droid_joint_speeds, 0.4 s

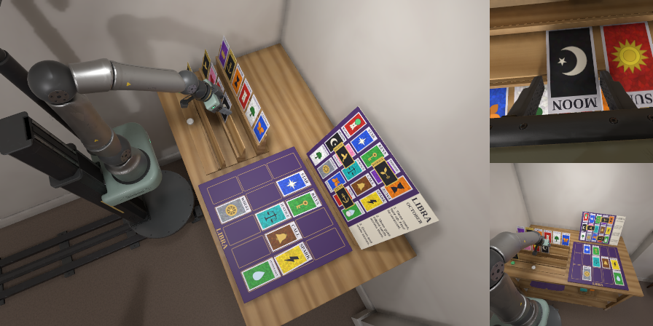R joints -39 -3 -35 130 -12 21 15, 486 15 943, 53 -1 -85, 2 100 1, 72. Torso joints 391. Camera 301 -595 1860, 16 35 -92, 91 -41 0

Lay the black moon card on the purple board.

[0.00, 0.01, -0.01, 0.00, 0.02, -0.02, -0.02, 0.41, 0.000]
